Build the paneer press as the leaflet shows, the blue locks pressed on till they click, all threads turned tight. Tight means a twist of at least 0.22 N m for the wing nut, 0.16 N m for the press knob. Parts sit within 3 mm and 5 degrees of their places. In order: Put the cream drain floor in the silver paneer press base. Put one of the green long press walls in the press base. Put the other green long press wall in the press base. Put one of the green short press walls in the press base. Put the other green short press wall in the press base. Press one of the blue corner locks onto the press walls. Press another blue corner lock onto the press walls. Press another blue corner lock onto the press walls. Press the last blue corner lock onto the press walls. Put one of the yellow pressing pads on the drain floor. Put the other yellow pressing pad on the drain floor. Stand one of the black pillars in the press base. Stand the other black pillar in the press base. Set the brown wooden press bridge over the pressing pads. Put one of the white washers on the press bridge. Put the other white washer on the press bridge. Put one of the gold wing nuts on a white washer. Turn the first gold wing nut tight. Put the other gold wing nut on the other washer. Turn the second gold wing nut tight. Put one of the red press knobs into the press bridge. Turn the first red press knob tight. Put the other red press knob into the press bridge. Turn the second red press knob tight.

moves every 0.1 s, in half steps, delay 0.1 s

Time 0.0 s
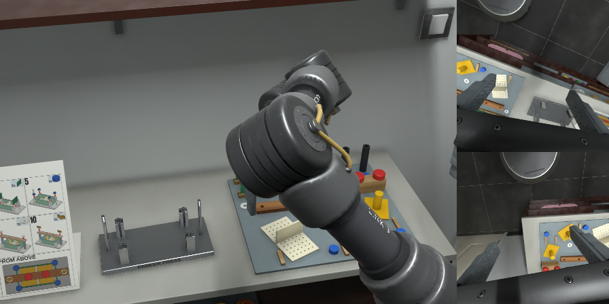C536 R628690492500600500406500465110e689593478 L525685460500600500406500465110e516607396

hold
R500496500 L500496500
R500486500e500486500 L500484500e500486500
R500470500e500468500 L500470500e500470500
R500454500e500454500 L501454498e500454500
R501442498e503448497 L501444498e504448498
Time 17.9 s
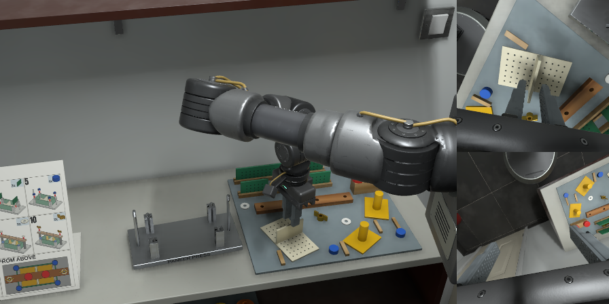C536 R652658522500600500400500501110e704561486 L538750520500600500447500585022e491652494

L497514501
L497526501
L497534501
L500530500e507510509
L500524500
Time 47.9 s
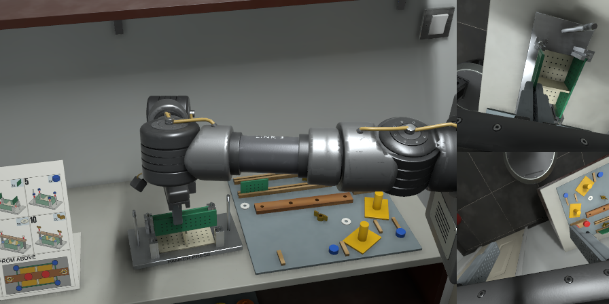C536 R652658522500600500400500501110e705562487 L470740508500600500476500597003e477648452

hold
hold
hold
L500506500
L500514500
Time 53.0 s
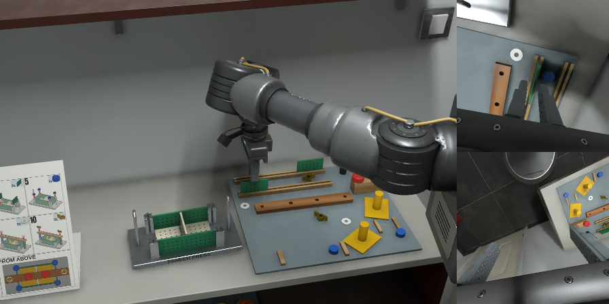C536 R652658522500600500400500501110e704561487 L516750563500600499481500598019e503651510

hold
L501500498
hold
L502502501
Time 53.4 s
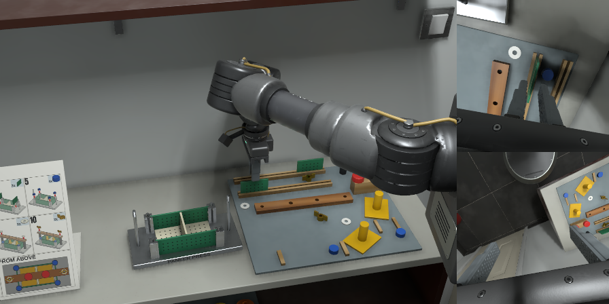C536 R652658522500600500400500501110e704561487 L517750563500600500481500598019e504652511

L500516500
L500530500
L501534498
L500526500
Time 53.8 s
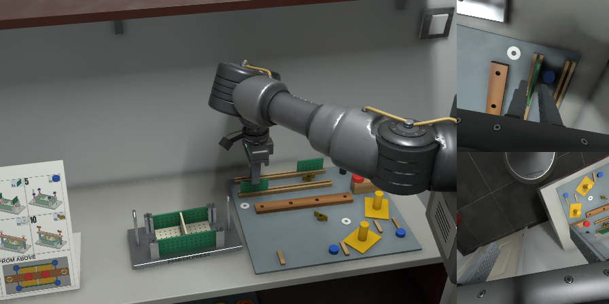C536 R652658521500600500400500501110e704561487 L517754563500600500481500598019e504653512

L500514500
Le502496501
hold
L502498501500500500481
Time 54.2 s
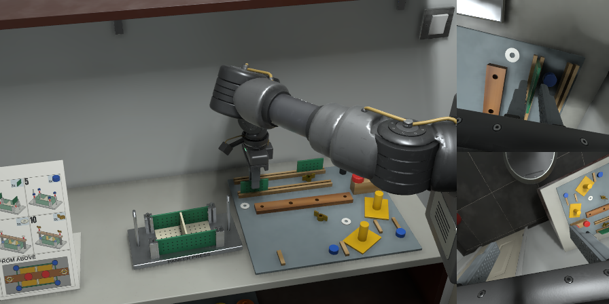C536 R652658522500600500400500501110e704561487 L517757563500600500481500598019e505655512

hold
hold
hold
hold
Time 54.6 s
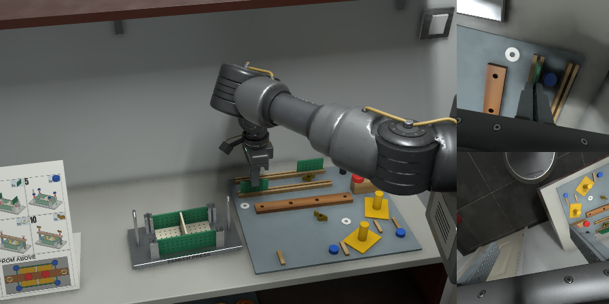C536 R652658522500600500400500501110e705562487 L517757563500600500481500598003e506655513

hold
L500480500
L498462499502502501500
L484458499502510501500
L464468494500518500500
L434474488498534499500
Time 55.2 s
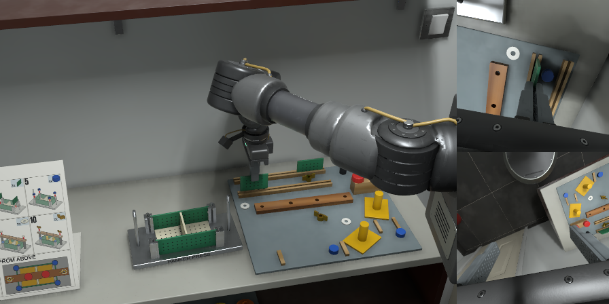C536 R652658522500600500400500501110e705562487 L516751563500600501483499599003e504652511

L409474481500546500500
L390474470500556500500
L382472461500562500500
L384470451499564502500
